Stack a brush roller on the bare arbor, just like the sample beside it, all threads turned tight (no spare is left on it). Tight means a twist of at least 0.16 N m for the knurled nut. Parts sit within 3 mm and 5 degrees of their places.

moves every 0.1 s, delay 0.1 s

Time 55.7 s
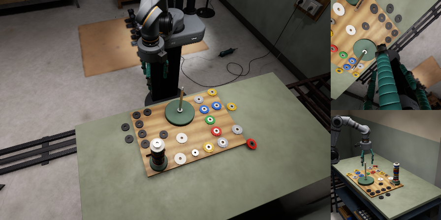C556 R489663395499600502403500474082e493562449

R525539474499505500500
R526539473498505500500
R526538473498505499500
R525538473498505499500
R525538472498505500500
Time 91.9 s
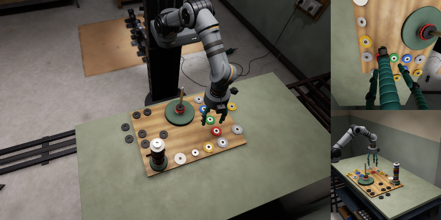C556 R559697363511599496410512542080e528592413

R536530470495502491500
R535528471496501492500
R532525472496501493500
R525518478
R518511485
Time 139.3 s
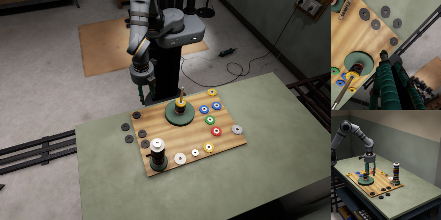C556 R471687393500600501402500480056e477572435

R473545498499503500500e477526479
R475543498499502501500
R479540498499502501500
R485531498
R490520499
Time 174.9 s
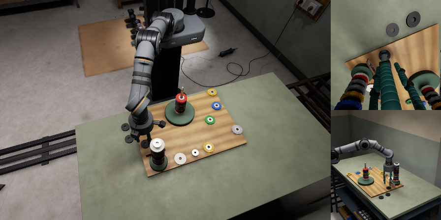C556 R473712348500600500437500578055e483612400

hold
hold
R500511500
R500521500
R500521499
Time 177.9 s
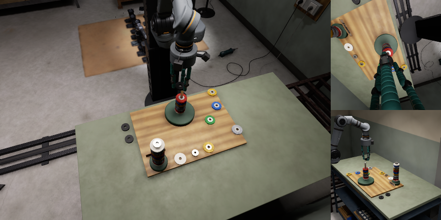C556 R518658394500600499436501577044e503562448

R502512502
hold
hold
hold
hold
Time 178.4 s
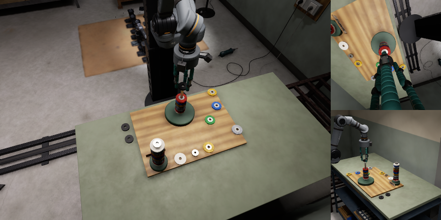C556 R519662395500600499436501577044e504562447

R500501499
R500502499
R500504500
R500506500
R500506500
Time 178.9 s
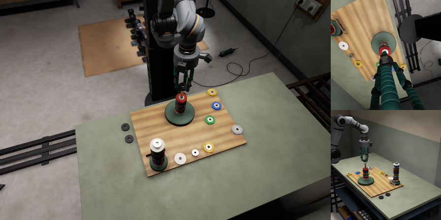C556 R519663395500600499436501577044e504563446

R500505500
R500505501
R500506501
R500506500
R500505500
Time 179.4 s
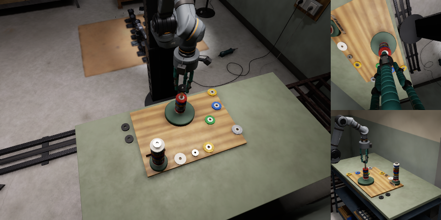C556 R519666395500600500436500577044e504563445

R500505500
R500505500
R500504499
hold
R500500499500500500500
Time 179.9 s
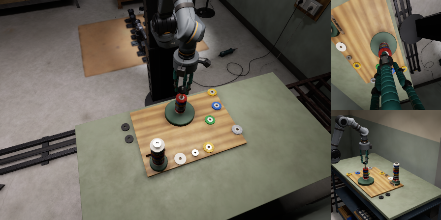C556 R519669395500600500436500577044e505564443

hold
R500501499
R500508499
R500517500
R500524499
R500527499
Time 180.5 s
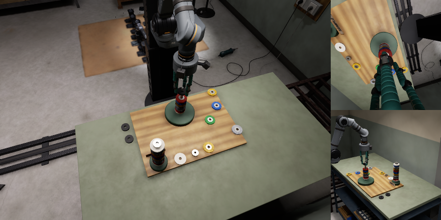C556 R519675395500600500436500577044e506565440

R500522499
R500514499500500500511
R500507500
R500502500
hold
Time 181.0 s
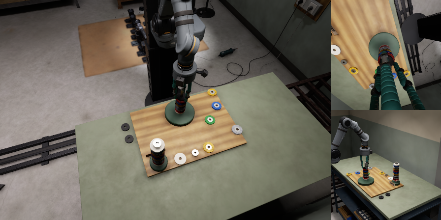C556 R519682395500600500436500577055e507567436

hold
hold
R500487500
R500472500
R500459501500499500500
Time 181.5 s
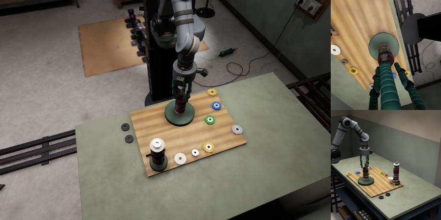C556 R519678395500600500436500577056e506565440

R502453502500498500511
R510456507500497500500
R520466514501496501500e501495520
R530487523501496501500
R537508529501496500500
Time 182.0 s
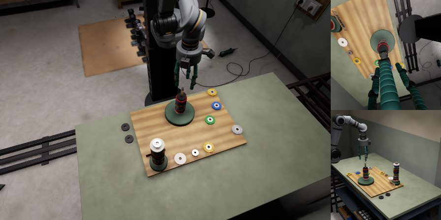C556 R525657399500600499432501573067e505561452

R539520530501496500500
R539524529501496500500
R537526528501496500500
R535528527500496500500
R533532525500496499500
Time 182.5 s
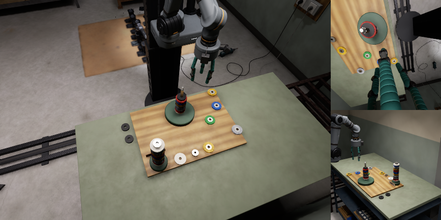C556 R545669415499600500427500568067e518561453

R532534524500496499500
R530537522500496499500
R528539521500496499500
R525542519501496499500
R522543517500497499500
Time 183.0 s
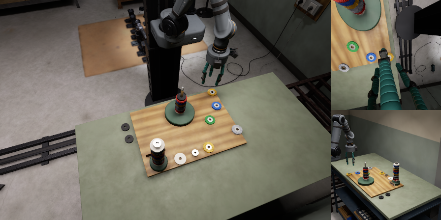C556 R562690427499600500422500562067e539568446

R519543513500498499500
R516540511500498499500
R511531508
R507521505
R503511502
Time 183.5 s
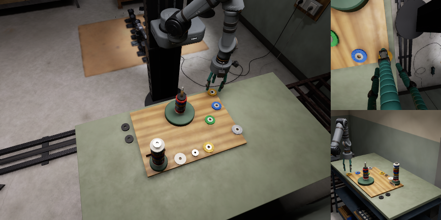C556 R570710433499600500420499559067e558580441

hold
R500500499500499500500
hold
hold
R500510500e500510498
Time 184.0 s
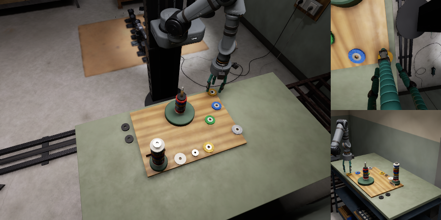C556 R571712434500600500419500559067e559580441

R500520499e503519495
R500521499
R501515500500500499484
R501508500
R499503500
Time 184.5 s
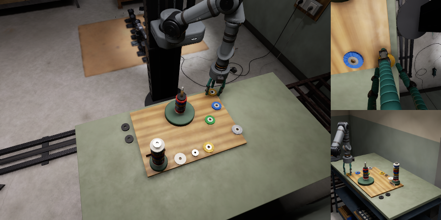C556 R571720433500600500419500559064e561588439

hold
hold
hold
hold
hold
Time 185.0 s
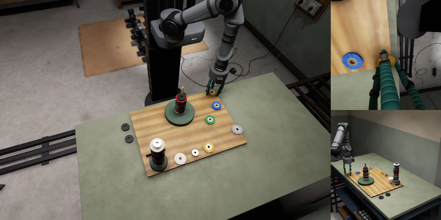C556 R571721433500600500419500559057e561589439

R500489500e491491504
R499476499e484480507
R493464496500498500500e473471508
R488455492500497501500
R485451489500495501500
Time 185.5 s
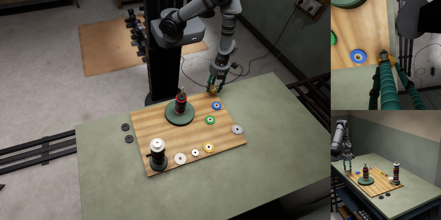C556 R568706431501600500418501557057e549577443

R483451487500493501500
R481452486500492501500
R479454485500492500500
R476456483501491500500
R473458480501490501500
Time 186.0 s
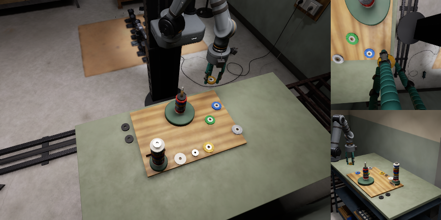C556 R558680424501600500410501544057e525564451

R470462477500491501500
R468466475500491501500
R464471473500490501500
R462476470500491501500
R460480469500492501500
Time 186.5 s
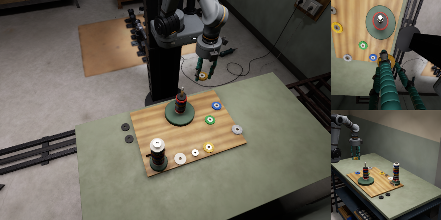C556 R539662410501600500404501527057e509561453

R459484469500492501500
R460492470499494501500
R464499473499496500500
R476508481499497500500
R487513490
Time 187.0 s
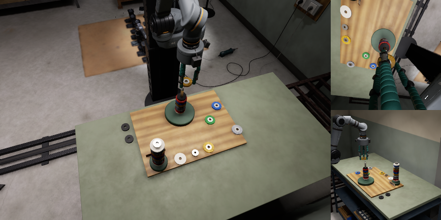C556 R520659396501600500401501517057e502563447

R496510496
hold
hold
hold
hold
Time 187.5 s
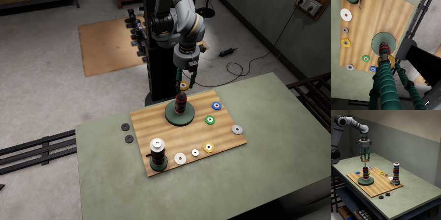C556 R519662395500600500401501517057e501563446

R500501501501499501500
R500503501
R500505500
R500506500
R500506500
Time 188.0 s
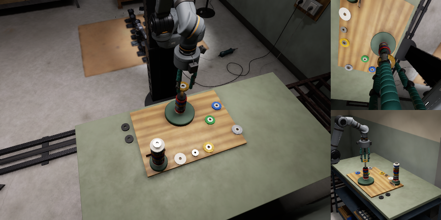C556 R519664395500600501401499516057e502564445

R500505500
R500505500
R500505500
R500505500
R500506500
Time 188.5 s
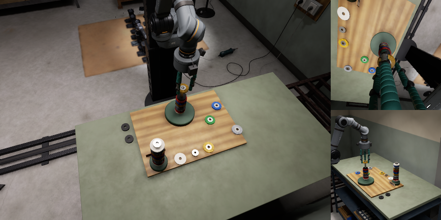C556 R519667395500600500401500516057e503564444

R500506500
R500504500
R500502500
hold
hold
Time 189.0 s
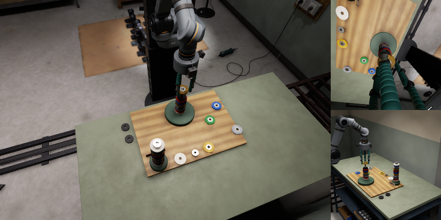C556 R519669395500600500401500516057e503565443

R500508500
R500517500
R500521500
R500521499
R500516500
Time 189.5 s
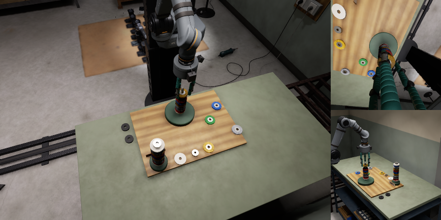C556 R519677395500600501401499516057e504567439

R500510500499500500510
R500505500
hold
hold
hold
